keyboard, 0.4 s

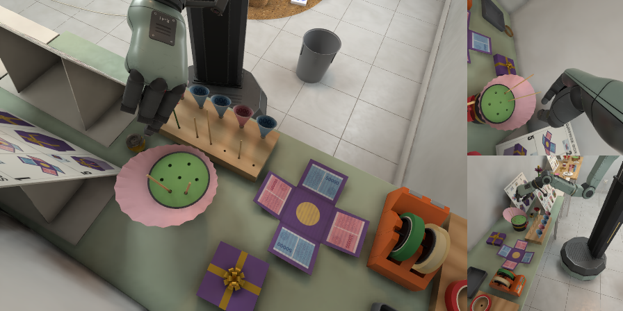R -125 357 252, -42 86 -30, 25 -21 -95, 6, tips 19 39 148, 21 76 152, 8 52 89, -13 48 80. Camera 1369, 3 89 46, 100 -4 0

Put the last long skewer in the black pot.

> d63 f19 w54 k1 q9 j6 x1 thumb 1 0 0 index 0 -1 0
